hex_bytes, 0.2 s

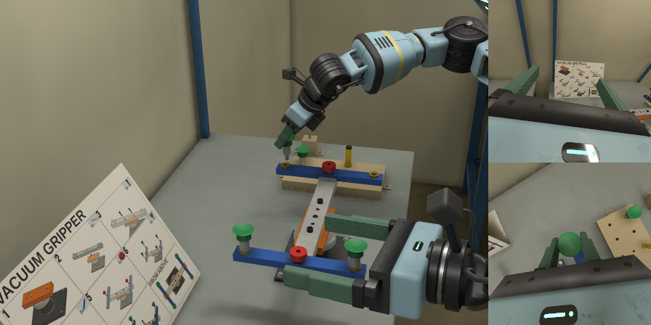R 67 614 1224, -45 84 29, 53 0 85, 40. L 60 389 506, -89 8 45, 46 9 88, 110. Base. Camera 825, -2 48 88, 100 5 0

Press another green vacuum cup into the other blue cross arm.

8027F77FE800800800BB0800800800800800800000800800800
